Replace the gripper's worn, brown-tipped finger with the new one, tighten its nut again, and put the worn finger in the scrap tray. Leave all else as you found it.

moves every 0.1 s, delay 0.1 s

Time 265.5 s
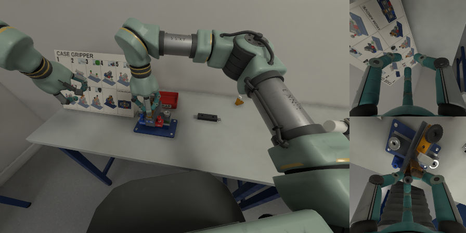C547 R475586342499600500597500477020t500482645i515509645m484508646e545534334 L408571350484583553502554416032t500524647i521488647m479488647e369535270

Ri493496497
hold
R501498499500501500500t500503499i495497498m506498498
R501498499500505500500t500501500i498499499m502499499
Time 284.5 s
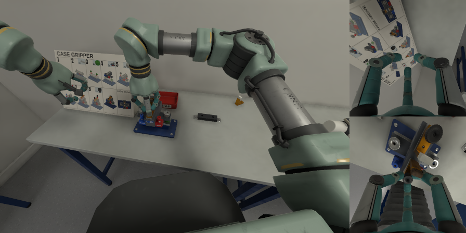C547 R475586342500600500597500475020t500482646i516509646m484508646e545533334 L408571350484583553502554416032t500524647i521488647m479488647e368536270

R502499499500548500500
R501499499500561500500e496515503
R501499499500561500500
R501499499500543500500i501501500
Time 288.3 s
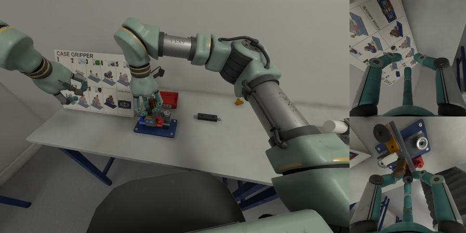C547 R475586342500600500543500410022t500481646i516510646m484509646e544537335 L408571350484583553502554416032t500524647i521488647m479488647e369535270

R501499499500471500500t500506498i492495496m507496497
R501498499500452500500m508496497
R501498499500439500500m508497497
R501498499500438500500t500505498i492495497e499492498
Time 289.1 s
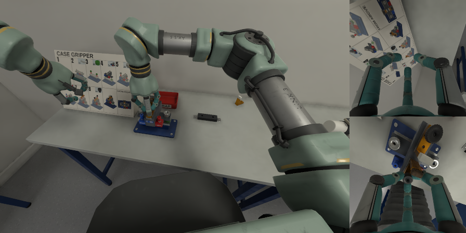C547 R475586342500600500597500477019t500483646i515509646m485508646e545533334 L408571350484583553502554416032t500524647i521488647m479488647e369535270

R501498499500500500500
hold
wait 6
R501498499500505500500t500503499i496497498m504498498
R501497499500513500500t500499500i499500500m501500500
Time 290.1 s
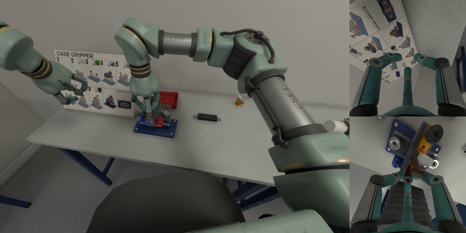C547 R475586342500600500597500477019t500483646i515509646m485508646e545533334 L408571350484583553502554416032t500524647i521488647m479488647e368535270

R501497499500531500500t500498500i501501500m499501500
R501498499501548500500t500498500i502501500m498501500
R501499499501561500500
R501499499500561500500
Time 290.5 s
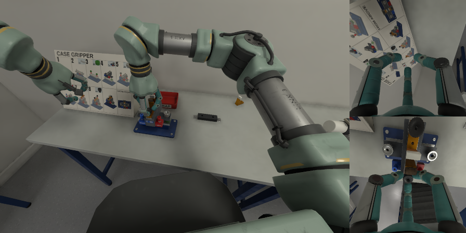C547 R475585342500600500579500439024t500480646i517510646m483510646e545534334 L408571350484583553502554416032t500524647i521488647m479488647e369535270

R501499499500543500500i501501500
R501499499500521500500t500499500m499500500
R501499498500506500500
R501499498
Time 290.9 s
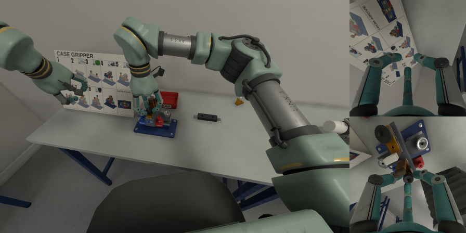C547 R475585342500600500542500409025t500480646i518511646m482510646e544536335 L408571350484583553502554416032t500524647i521488647m479488647e369535270

hold
Rt500499500i501500500m499501500
hold
Rt500499501
R502500499
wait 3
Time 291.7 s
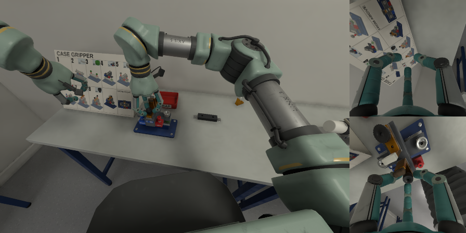C547 R475586342500600500542500409028t500478647i519511647m481511646e544536335 L408571350484583553502554416032t500524647i521488647m479488647e369535270

R501499499500499500500t500504500i497498500m503498501
R501499499500497500500i496498500
R501499499500494500500m504498500
R501498499500489500500t500504498i495497498m504498498
R501498499500471501500t500506497i493496496m506496496e500500500
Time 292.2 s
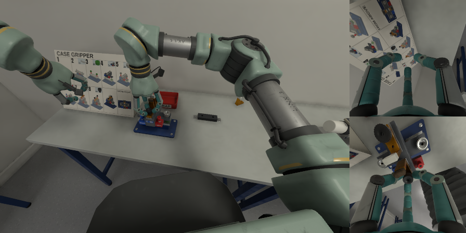C547 R475586342500600500544500410023t500481647i517510647m483510647e544536335 L408571350484583553502554416032t500524647i521488647m479488647e369535270

R501498499500452501500
R501498499500439501500t500506498i493495497m506497497
R501498499501439500500i494494497m507498497
R501498499501457500500t500506498i493493497m508497497
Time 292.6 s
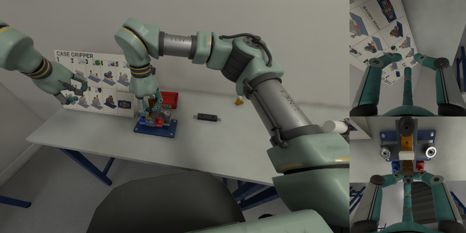C547 R475586342500600499582500442020t500483646i515510646m484508646e544535334 L408571350484583553502554416032t500524647i521488647m479488647e368535270

Rt500507497i492492495m509497496
R502498499500494500500t500506498i493493496m508497497
Rt500505498i495494497m506498498
hold
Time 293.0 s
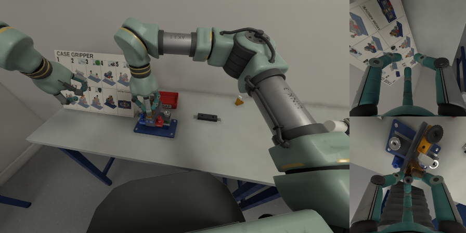C547 R475586342500600500597500477019t500483646i515510646m484509646e545532334 L408571350484583553502554416032t500524647i521488647m479488647e369536270

R501498499500501500500t500504498i496496498m505499498
R501498499500505500500t500501499i499499499m502499499
R501498499500513500500t500499500i501500500m499500500
R502498499500531501500t500498500i502501500m498501500
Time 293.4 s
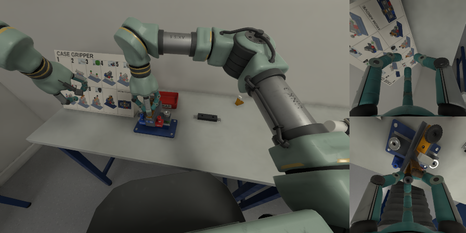C547 R475586342500600500597500474021t500482646i516510646m484509646e545532334 L408571350484583553502554416032t500524647i521488647m479488647e369536270

R502498499500549500500t500497500i502501500m498501500
R502499499500561500500t500498500e498515503
R501499498500561500500
R501500498500543500500t500499500
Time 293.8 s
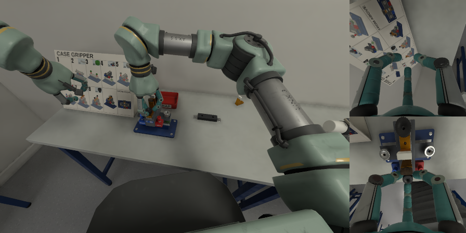C547 R475586342500600500565500424026t500480646i518511647m482510646e545534335 L408571350484583553502554416032t500524647i521488647m479488647e369535270

Ri501500500
R501499499500506500500t500499500m500501500
Rt500499500
hold
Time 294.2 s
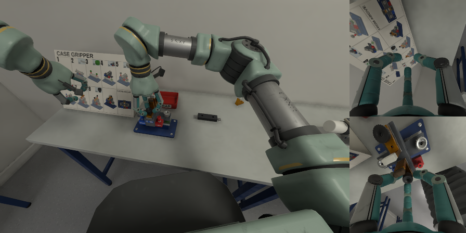C547 R475586342500600500542500409027t500479646i519511647m482510646e544537335 L408571350484583553502554416032t500524647i521488647m479488647e369535270

Rt500504500i497498500m503498500
R501499499500498500500t500503499i496498499m503498499
R501499499500497500500t500503500i497498500m502498500
R501499499500494500500t500502499i497498499m503498499
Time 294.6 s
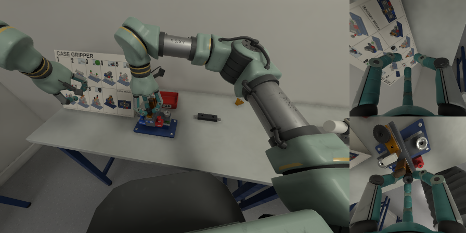C547 R475586342500600500543500410022t500481646i517510646m484510646e544537335 L408571350484583553502554416032t500524647i521488647m479488647e369535270

R501499499500489500500t500505498i493496497m507496497
R501499499500471500500t500506497i492495496m508496496
R501498499500452500500t500505498
R501498499500439501500
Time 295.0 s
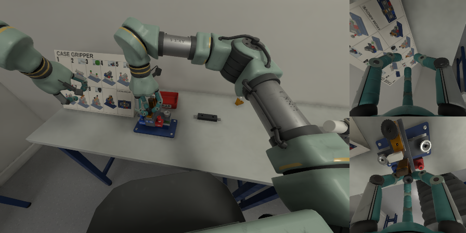C547 R475586342500600500562500421020t500483646i515509646m485508646e544536335 L408571350484583553502554416032t500524647i521488647m479488647e369535270

R501498499500439501500t500505498
R502498499500457501500i492494496m508496496
R502498499501478500500
hold
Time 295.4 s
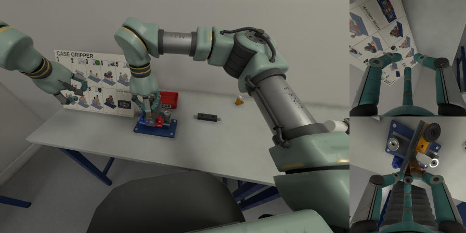C547 R475586342500600500597500475019t500483646i515509646m485508646e545532334 L408571350484583553502554416032t500524647i521488647m479488647e369535270

hold
hold
R501498499500506500500t500503499i496497498m504498498
R501498499500513500500t500501500i499500500m501500500e497508502
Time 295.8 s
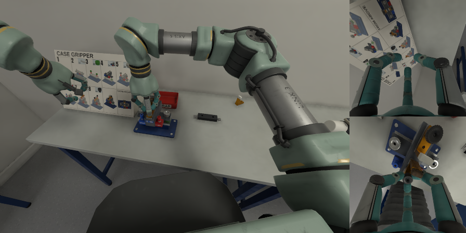C547 R475586342500600500597500477019t500483646i515509646m484508646e545531334 L408571350484583553502554416032t500524647i521488647m479488647e369535270

R501498499500531500500t500498500i501501500m499501500
R501498499500549501500i501501500m498501500
R501499499500561501500
R502499498500561500500
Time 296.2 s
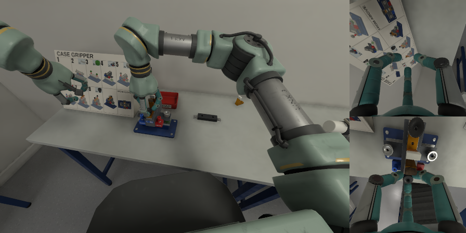C547 R475586342500600500585500447023t500481646i517510646m483510646e545534335 L408571350484583553502554416032t500524647i521488647m479488647e369536270

R501499498500543500500
Ri501501500
R501499499500506500500
hold
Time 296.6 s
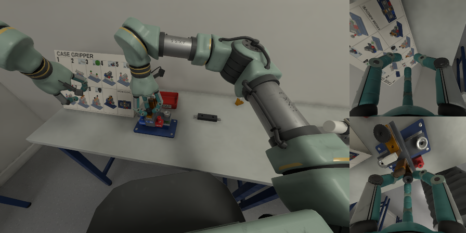C547 R475586342500600500542500409024t500480646i517510646m482510646e544537335 L408571350484583553502554416032t500524647i521488647m479488647e369536270

hold
R502499499500499500500t500502501i497498500m502499501
R501499499500497500500t500501500i497498499m503499499
R501499499500494500500t500505498i492495497m507496497
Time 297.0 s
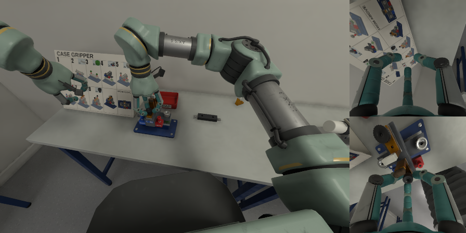C547 R475586342500600500542500409023t500481646i517510646m483510646e544537335 L408571350484583553502554416032t500524647i521488647m479488647e369536270

R501499499500488500500t500504498i494496497
R502499499500471500500t500505498i494496497
R502499499500452500500i494496497
R501498499500439500500m506498498
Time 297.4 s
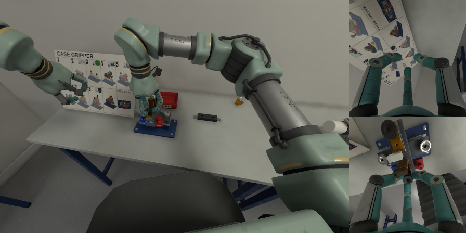C547 R475586342500600500562500421020t500482646i515510646m484508646e544536335 L408571350484583553502554416032t500524647i521488647m479488647e368536270

R501498499500439500500i495495497m507498497e500493498
R501498498500457501500t500505498i494494497m509498497
R501499498500478501500t500506497i493494496m509497496
hold
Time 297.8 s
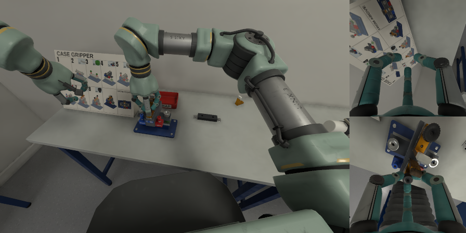C547 R475586342500600500596500472020t500482646i515510646m484508646e545533334 L408571350484583553502554416032t500524647i521488647m479488647e369535270

Rt500506498i492494496
R501498499m508497497
R501498499500501500500t500504498i494495497m506498497
R502498499500506500500t500501499i498498499m502499499
R502498499500513500500t500499500i501500500m499500500
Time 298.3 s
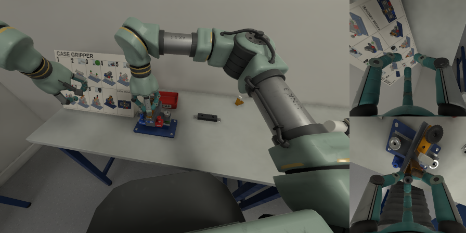C547 R475586342499600500597500477020t500482646i515509646m484508646e545533334 L408571350484583553502554416032t500524647i521488647m479488647e368535270

R502498499500531500500t500499500i501501500m499501500
R501498499500549500500
R501499499500561500500
R501499499500561500500
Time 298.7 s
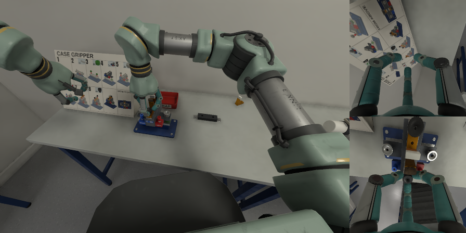C547 R475585342500600500579500439023t500481646i517510646m483509646e545534334 L408571350484583553502554416032t500524647i521488647m479488647e369535270

R501499499500543500500
hold
R501499498500506500500
hold
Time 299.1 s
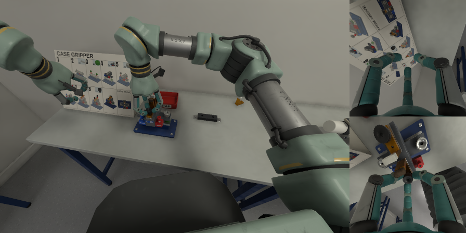C547 R475586342500600500542500409023t500481646i517510646m483510646e544536335 L408571350484583553502554416032t500524647i521488647m479488647e369535270

hold
R502499499500498500500t500498501i499499501m502499501
R502499499500497500500t500501500i498498499m502499499
R502499499500494500500t500505498i494496497m506497497
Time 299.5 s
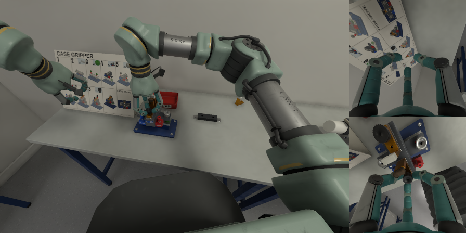C547 R475586342500600500542500409023t500480646i516510646m483509646e544536335 L408571350484583553502554416032t500524647i521488647m479488647e369535270

R501499499500489500500t500507497i492495496m507496496
R501499499500471500500t500504499i495497498m505497498
R501499499500452500500t500504499e498496499
R501498499500439501500
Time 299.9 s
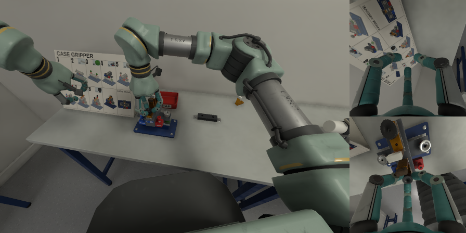C547 R475586342500600500555500417020t500482645i515509645m485508645e545535335 L408571350484583553502554416032t500524647i521488647m479488647e369535270

R501499499500438501500i495496497m506498497
R501499499500457501500t500505498i494495497m507497497
R501499499501478500500t500506497i493494496
hold
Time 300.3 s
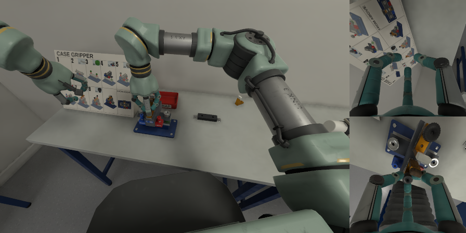C547 R475586342500600499597500475019t500482646i515509646m485509645e545533334 L408571350484583553502554416032t500524647i521488647m479488647e368535270

Rm507496497
Rt500505498
R501498499500501500500t500504499i494496498m506497498
R501498499500506500500t500501499i498499499m502499499
R501498499500513500500t500499500i501500500m499500500
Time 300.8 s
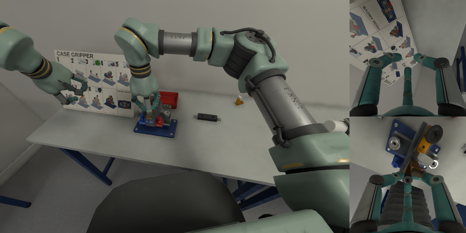C547 R475586342500600500597500477019t500482645i515509646m485509645e545532334 L408571350484583553502554416032t500524647i521488647m479488647e368536270

R501499499500531501500t500499500i501501500m499501500
R501499499500549501500t500499500
R502499498500561500500
R502499499500561500500
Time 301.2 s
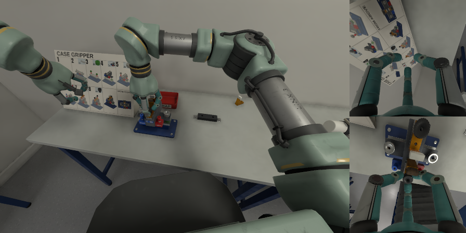C547 R475586342499600500585501447023t500481646i517510646m483510646e545534334 L408571350484583553502554416032t500524647i521488647m479488647e369536270

R501499498500543500500
hold
R501498499500506500500
hold
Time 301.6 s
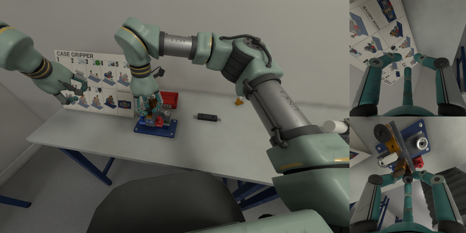C547 R475586342500600500542500409023t500480646i516510646m484510646e545536335 L408571350484583553502554416032t500524647i521488647m479488647e369536270

hold
R501499499500499500500t500502501i499498501m501499501
R501500499500497500500t500501500i498498499m502498499
R501500499500494500500t500504498i493495497m506496497e497505501
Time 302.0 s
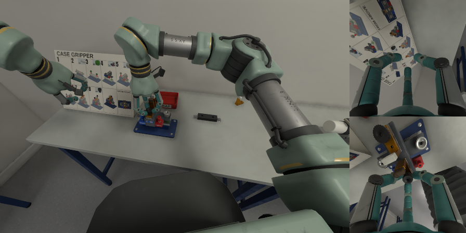C547 R475586342500600500542500409023t500481646i516510647m484510646e544536335 L408571350484583553502554416032t500524647i521488647m479488647e369535270

R502499499500488500500t500506497i491494495m508495496
R501499499500471500500i492495496
R501499499500452500500t500506498i492494496m508496497
R501498499500439500500
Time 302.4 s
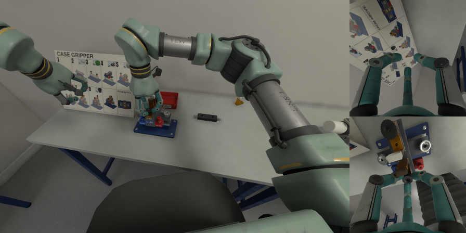C547 R475586342500600500562500421020t500482646i515509646m485509645e544536335 L408571350484583553502554416032t500524647i521488647m479488647e368536270

R501498499500438500500
R501499499500457501500
R501499499500479501500
hold
